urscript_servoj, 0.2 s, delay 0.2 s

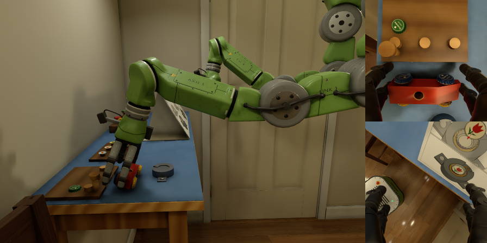R joints 8 -2 66 65 122 164 143, 548 -202 119, 19 23 -95, 80 -60 2, 126, tips 18 -74 147, 18 74 147, -18 74 147, -18 -74 147. L joints 6 15 50 44 31 -108 134, 674 272 31, 32 10 -94, 27 -96 0, 109, tips 18 63 147, 18 -62 147, -18 -64 146, -18 64 146. Torso joints 672. Base. Camera 350 776 288, 28 -93 -23, -96 -28 -3
servoj([0.1472, -0.0388, 1.1473, 1.1384, 2.1370, 2.8624, 2.4958]) # right
rq_move(0) # right
set_thumb([0.018, -0.074, 0.147]) # right
set_index([0.018, 0.074, 0.147]) # right
set_middle([-0.018, 0.074, 0.147]) # right
set_ring([-0.018, -0.074, 0.147]) # right
servoj([0.0986, 0.2628, 0.8644, 0.7676, 0.5403, -1.8858, 2.3430]) # left
rq_move(35) # left
set_thumb([0.018, 0.063, 0.147]) # left
set_index([0.018, -0.062, 0.147]) # left
set_middle([-0.018, -0.064, 0.146]) # left
set_ring([-0.018, 0.064, 0.146]) # left
set_torso([0.672])
set_base([0.000, 0.000, 0.0000])

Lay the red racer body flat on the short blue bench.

servoj([0.1473, -0.0399, 1.1486, 1.1379, 2.1365, 2.8630, 2.4951]) # right
servoj([0.0995, 0.2837, 0.8338, 0.7546, 0.5225, -1.8476, 2.3253]) # left
set_middle([-0.018, -0.041, 0.149]) # left
set_ring([-0.018, 0.041, 0.149]) # left
set_base([0.000, 0.000, 0.0002])
